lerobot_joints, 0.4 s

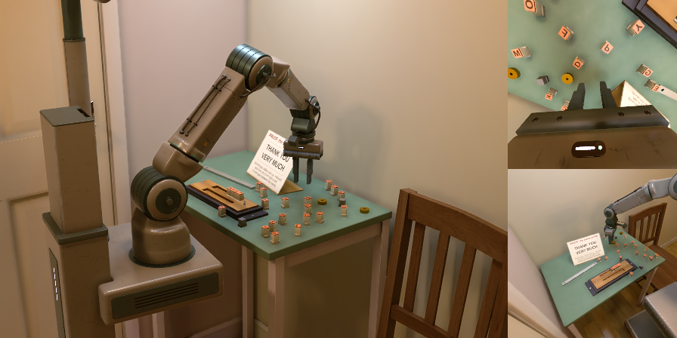R joints -1 38 26 92 -19 55 -10, 581 182 72, -1 -1 -100, -69 72 0, 28. Torso joints 449. Base. Camera -495 -1549 843, 44 83 -34, 88 -47 0
{"j1.pos": -1.4, "j2.pos": 38.1, "j3.pos": 25.9, "j4.pos": 91.5, "j5.pos": -19.4, "j6.pos": 55.4, "j7.pos": -9.8, "grip.pos": 26, "t1.pos": 449.2, "forward.pos": 0.0, "left.pos": 0.0, "turn_left.pos": 0.0}

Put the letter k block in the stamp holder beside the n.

{"j1.pos": -2.1, "j2.pos": 46.9, "j3.pos": 18.9, "j4.pos": 73.9, "j5.pos": -15.7, "j6.pos": 62.1, "j7.pos": 2.5, "grip.pos": 26, "t1.pos": 449.2, "forward.pos": 0.0, "left.pos": 0.0, "turn_left.pos": 0.0}
